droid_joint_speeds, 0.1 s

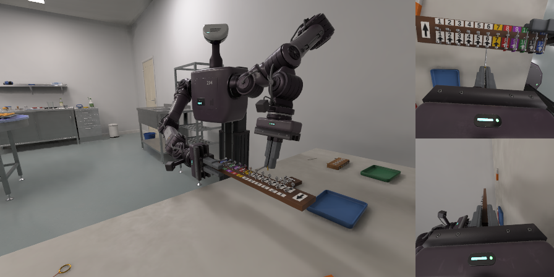R joints 43 -11 -71 60 -11 11 128, 467 382 84, 17 99 0, -5 1 -100, 12. L joints 13 127 -33 115 -46 23 -77, 381 495 107, 22 -3 -98, -17 -99 0, 2. Torso joints 680. Camera 849 722 295, -69 -69 -23, -70 71 -2

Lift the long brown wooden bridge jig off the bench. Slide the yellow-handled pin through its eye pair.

[0.00, 0.00, 0.00, 0.00, 0.00, 0.00, 0.00, 1.00, 0.03, 0.02, -0.04, 0.00, 0.01, 0.01, -0.02, 1.00, 0.000]
